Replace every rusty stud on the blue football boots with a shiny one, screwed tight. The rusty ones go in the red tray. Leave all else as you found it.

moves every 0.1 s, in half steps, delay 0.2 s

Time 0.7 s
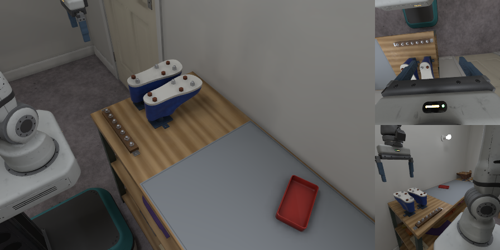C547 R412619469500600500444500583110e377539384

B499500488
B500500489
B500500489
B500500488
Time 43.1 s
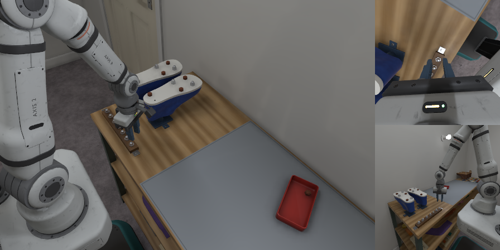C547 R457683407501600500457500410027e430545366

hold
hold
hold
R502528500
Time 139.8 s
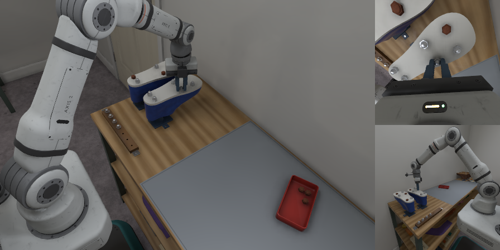C547 R498668453500600500600500502016e450562388

hold
hold
R500502502500498500510
R500502502500494500508
R500502502502488500500
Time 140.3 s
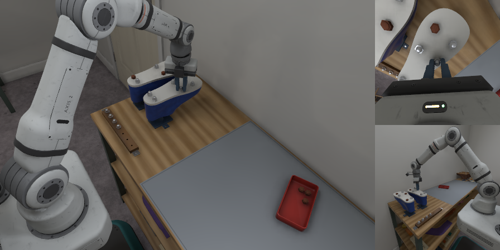C547 R498668453500600500598500482016e450562388

R500500500500480500500
R500498498500460500500
R500498500500438500500
R500498500500418500500
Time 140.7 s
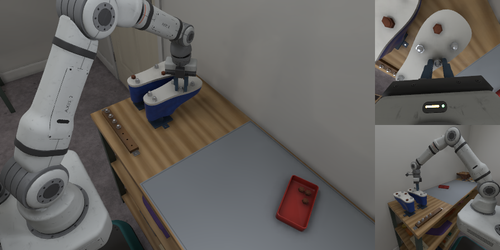C547 R498669453500600500599500488024e450562388

R500498500500404500500
R500500500500396500500
R500500500500394500500
R500500500500396500500
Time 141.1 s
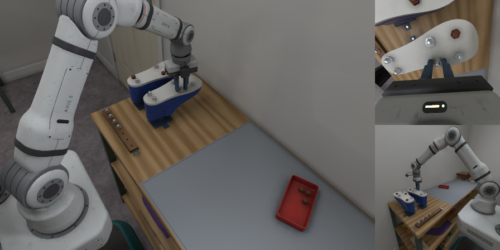C547 R498668453500600500588500547024e450562388

R500498500500396500500
R498498500500394500500
R498498500500394500500
R500500500500396500500
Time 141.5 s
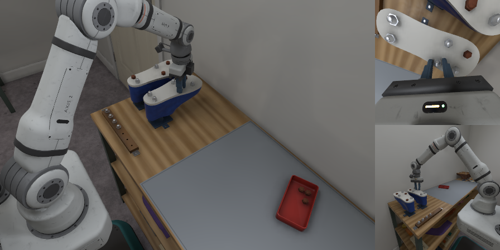C547 R498668453500600500539500592024e450562388

R500500500498396500500
R500500500498394500500
R500500500500394500500
R500500500500396500500
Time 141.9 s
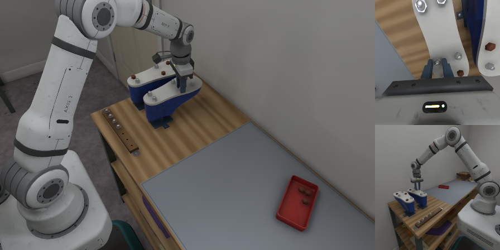C547 R498668453500600500453500588024e450562388

R500500500500396500500
R500500500498394500500
R500500500498394500500
R500500500500394500500
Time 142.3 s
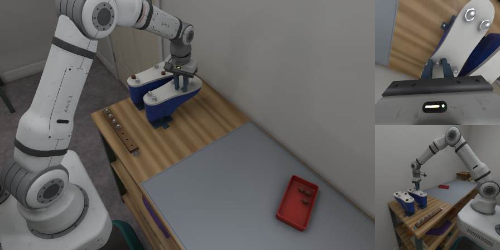C547 R498668453500600500408500538024e450562388

R500498500500398500500
R500498500500410500500
R500500500500426500476
R500500500500454500500
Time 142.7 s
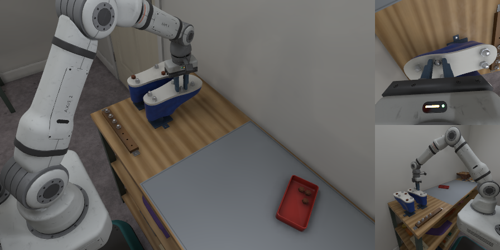C547 R498668453500600500412500453024e450562388

R500500500500482500500
R498500500500506500500
R500500500500526500500
R500500500500560500500
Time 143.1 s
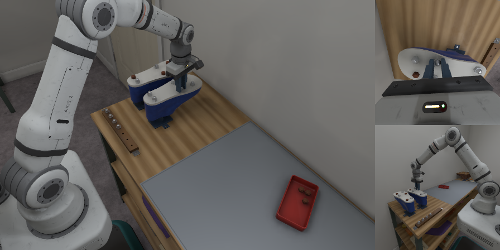C547 R498668453500600500435500424016e450562388

R500500500500592500500
R500500500500606500500
R500500500500608500500
R500500500500610500500
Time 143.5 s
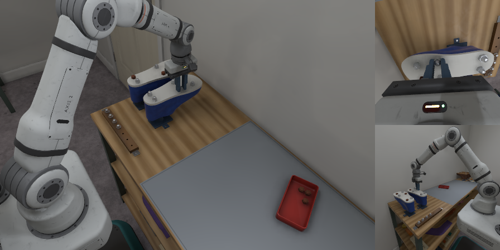C547 R498668453500600500409500458016e450562388

R500500500500610500500
R500500500500610500500
R500500500500608500500
R498500500500608500500
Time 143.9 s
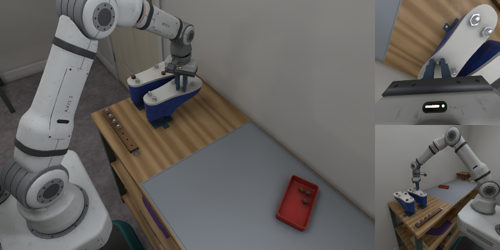C547 R498668453500600500407500537016e450562388

R498500500500610498500
R498500500500610500500
R498500502500608500500
R498500502500608500500
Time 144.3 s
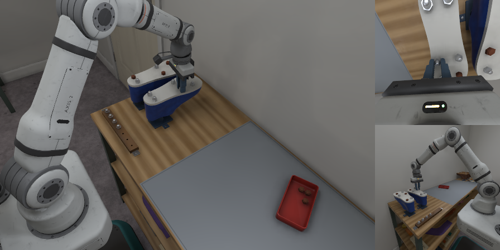C547 R498668453500600500463500593016e450562388

R498500502500610500500
R498500502502610500500
R498500502502610500500
R498500502500610500500
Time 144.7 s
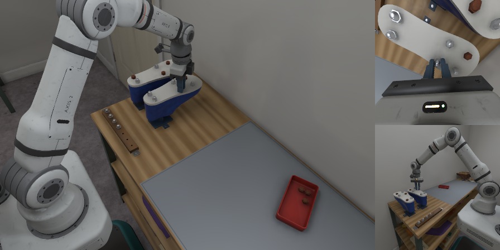C547 R498668453500600500543500590016e450562388

R500500502500608500500
R500500502500608500500
R500500502500602498500
R500500502500564498500
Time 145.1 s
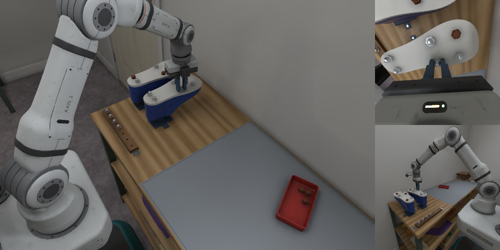C547 R498668453500600500595500531016e450562388

hold
R500500502500504500500
hold
hold
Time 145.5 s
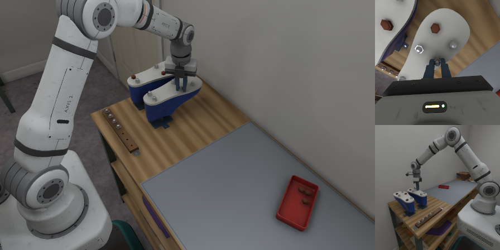C547 R498668453500600500598500483016e450562388

R500500502500496500510
R500500502500494500508
R500500502500488500500
R500498500500480500500
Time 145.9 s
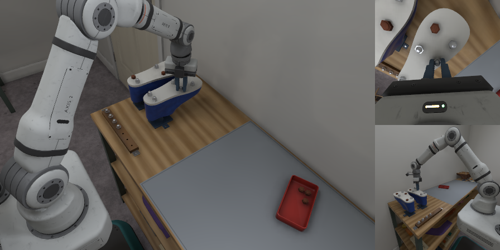C547 R498668453500600500598500482018e450562388

R500498500500460500500
R500498500500438500500
R500500500500414500500
R500500500502398500500
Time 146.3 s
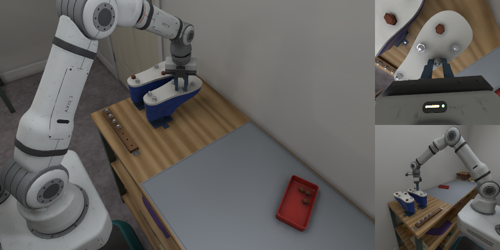C547 R498668453500600500600500500024e450562388

R500500500500392500500
R500500498500390500500
R498500500500388500500
R500498500500388500500
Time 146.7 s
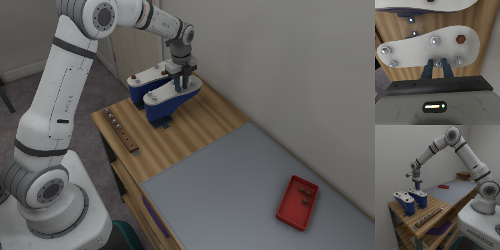C547 R498668453500600500582500557024e450562388

R500498500500388500500
R500500500500390500500
R500500498500390500500
R500500498498388500500
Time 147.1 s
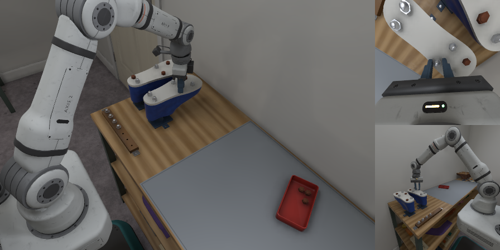C547 R498668453500600500502500600024e450562388

R500500500498388500500
R498500502500392500500
R498500500500406500500
R500498498500426500476
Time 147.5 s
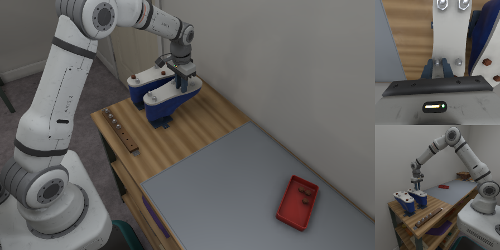C547 R498668453500600500428500569024e450562388

R500500500500454500500
R500500500500480500500
R500500500500504500500
R500500500500526500500
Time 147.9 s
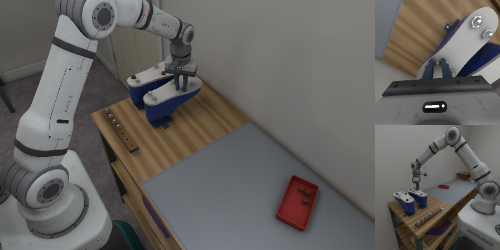C547 R498668453500600500403500523018e450562388

R500500500500562500500
R500500500500592500500
R500500500500604500500
R498500500500608500500
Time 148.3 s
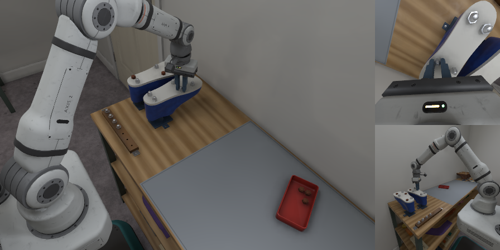C547 R498668453500600500409500541016e450562388

R498500500500608500500
R498500500500608500500
R498500502500608500500
R498500502500608500500
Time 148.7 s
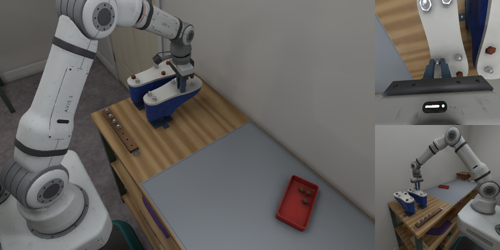C547 R498668453500600500465500594016e450562388

R498500502502608500500
R498500502502608500500
R498500502500608500500
R500500502500608500500
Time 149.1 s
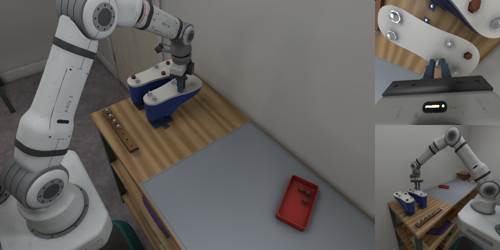C547 R498668453500600500534500594016e450562388

R500500502500608500500
R500500502500604500500
R500500502502586498500
R500500502502564498500
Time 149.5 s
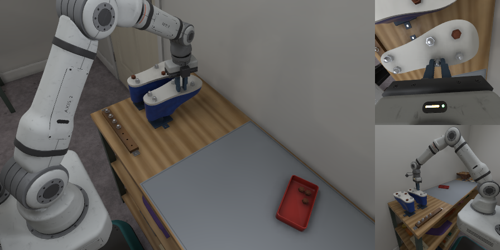C547 R498668453500600500595500531016e450562388

R500500500500538500500
hold
hold
R500500500500504500510
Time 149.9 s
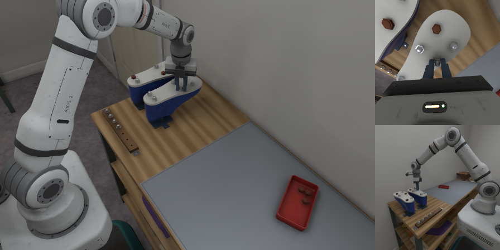C547 R498668453500600500599500486017e450562388

R500500500500504500509
hold
hold
R500496500500498500500
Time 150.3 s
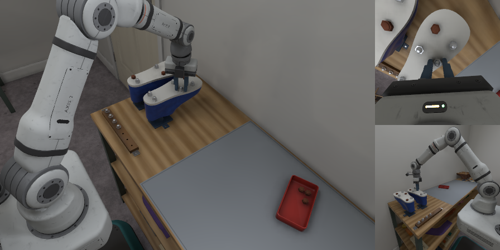C547 R498668453500600500598500482027e450562388

R500478502500492500500
R501462506500488500500
R504464521500484500500
R508478540500482500500
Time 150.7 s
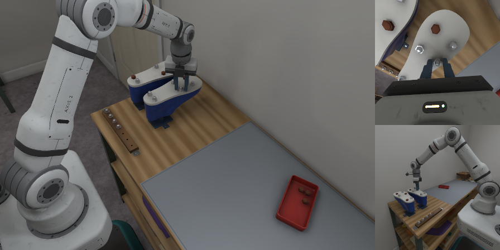C547 R498667454500600500599500485026e450562388

R513490562500478500500
R515498570500476500500
R513504562500480500500
R510506545500486500500
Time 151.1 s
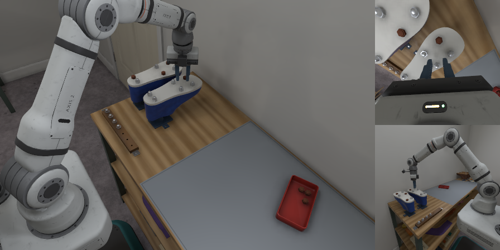C547 R500661460500600500600500496026e451565391

R504502523500492498500
hold
R500500500
hold
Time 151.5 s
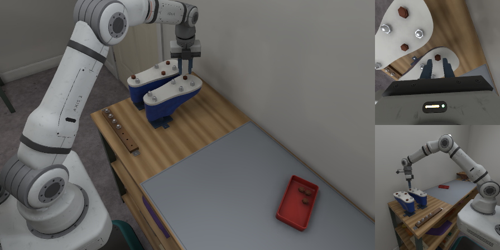C547 R502662472500600500600500509026e453572398

hold
hold
hold
R502498500
hold
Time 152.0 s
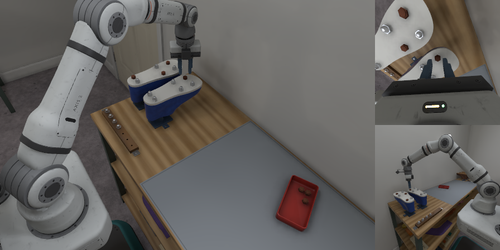C547 R502662472500600500600500510026e453572398

hold
hold
R500514498
R500526498
R500528500
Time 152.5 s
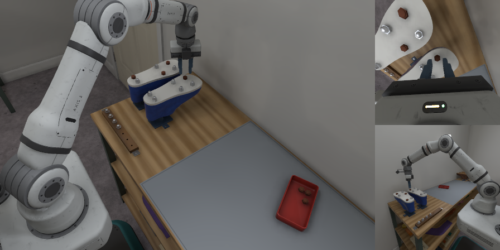C547 R502662472500600500600500510026e453572398

R500522500
R498514500
R500508500500500500474
hold
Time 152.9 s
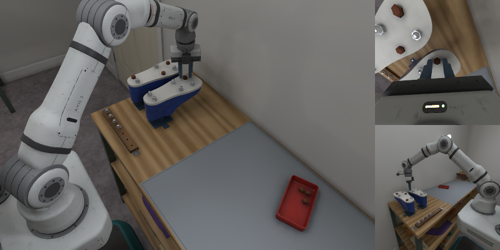C547 R502667472500600500600500510026e454573400

R500500500500498500500
hold
hold
hold
